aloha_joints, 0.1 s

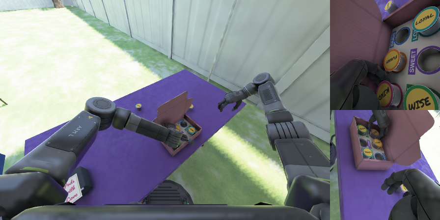R joints 57 36 -22 41 75 -102 -96, 530 -391 932, 0 0 -100, 3 100 0, 60, tips 15 9 124, 24 84 126, 6 84 125, -10 40 66, -21 39 60. L joints 74 5 -117 96 28 -81 95, 418 -22 817, 9 25 -97, -98 20 -4, 42, tips 15 -18 124, 24 -74 125, 6 -76 125, -10 -42 56, -22 -42 51. Torso joints 363. Base. Head 0 49. Camera 74 -3 1452, 66 0 -76, 0 -100 0
[1.289, 0.096, -2.044, 1.671, 0.494, -1.409, 1.665, 0.43, 0.015, -0.018, 0.124, 0.024, -0.074, 0.125, 0.006, -0.076, 0.125, -0.010, -0.042, 0.056, -0.022, -0.042, 0.051, 1.003, 0.630, -0.390, 0.723, 1.313, -1.776, -1.676, 0.62, 0.015, 0.009, 0.124, 0.024, 0.084, 0.126, 0.006, 0.084, 0.125, -0.010, 0.040, 0.066, -0.021, 0.039, 0.060, 0.363, 0.000, 0.000, 0.000, 0.001, 0.849]

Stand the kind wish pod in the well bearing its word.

[1.277, 0.116, -2.017, 1.717, 0.437, -1.458, 1.672, 0.52, 0.015, -0.013, 0.124, 0.024, -0.080, 0.125, 0.006, -0.081, 0.125, -0.010, -0.042, 0.057, -0.021, -0.041, 0.052, 1.002, 0.629, -0.390, 0.721, 1.313, -1.775, -1.678, 0.63, 0.015, 0.009, 0.125, 0.024, 0.084, 0.125, 0.006, 0.084, 0.125, -0.010, 0.040, 0.066, -0.021, 0.039, 0.060, 0.364, 0.000, 0.000, 0.000, 0.001, 0.848]
